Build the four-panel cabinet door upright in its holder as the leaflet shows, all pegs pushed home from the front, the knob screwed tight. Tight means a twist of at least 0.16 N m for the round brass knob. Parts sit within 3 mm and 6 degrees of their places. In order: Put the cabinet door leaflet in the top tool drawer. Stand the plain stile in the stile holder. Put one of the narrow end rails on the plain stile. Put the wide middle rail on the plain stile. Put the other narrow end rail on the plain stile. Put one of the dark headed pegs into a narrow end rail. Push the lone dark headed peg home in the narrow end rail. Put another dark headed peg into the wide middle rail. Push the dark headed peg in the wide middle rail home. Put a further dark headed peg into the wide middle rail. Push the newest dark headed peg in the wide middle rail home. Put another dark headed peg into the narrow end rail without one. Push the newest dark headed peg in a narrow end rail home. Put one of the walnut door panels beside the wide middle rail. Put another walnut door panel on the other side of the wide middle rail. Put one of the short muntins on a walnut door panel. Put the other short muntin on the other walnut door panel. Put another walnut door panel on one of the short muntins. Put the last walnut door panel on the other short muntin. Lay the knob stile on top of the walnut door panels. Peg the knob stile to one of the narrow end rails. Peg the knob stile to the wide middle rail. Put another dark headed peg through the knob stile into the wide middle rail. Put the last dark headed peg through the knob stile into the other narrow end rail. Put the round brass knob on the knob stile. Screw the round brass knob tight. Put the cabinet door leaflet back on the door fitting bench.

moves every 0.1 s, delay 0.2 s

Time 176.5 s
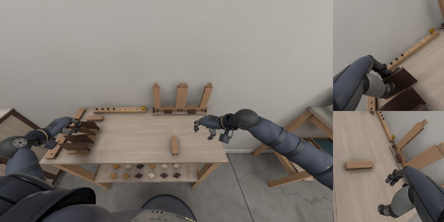C548 R546625326500600501429499571056t515511625i523582626m506582625r490540566l478539559e622587256 L384625335513590541486543411002t515462624i524444625m506444625r491460560l479460554e410628239 E512547

L524483490524515487500
L528481494524514485500
L532479497524513484500
R499500500 L537477500523512482500e535510520
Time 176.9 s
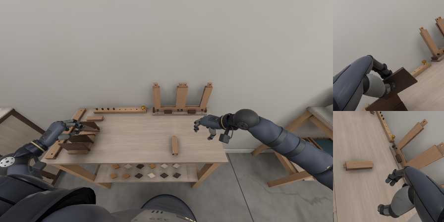C548 R546625326500600501429499571056t515511625i523582626m506582625r490540566l478539559e622587256 L394617331539566565479574437002t515462624i524444626m506444625r490459558l478459553e419632236 E512547

R500500500 L543475504521511480500e540508523
L548472509518510479500e541506519
L551470512515510478500e532503504
L552470513512509479500e520500490
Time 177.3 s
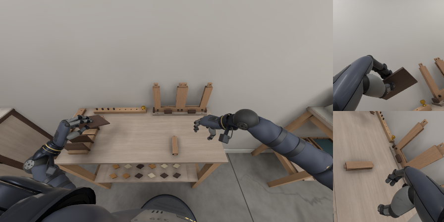C548 R546625326500600501429499571056t515511625i523582626m506582625r490540566l478539559e622587256 L412605332564528572495595468002t515462624i524444626m506444625r490459558l478459553e434636244 E512547

L552471515508507480500e512499484
L552472517504506481500e506499485
L552473519501506483500e499499490
L553473520498505485500e492500495
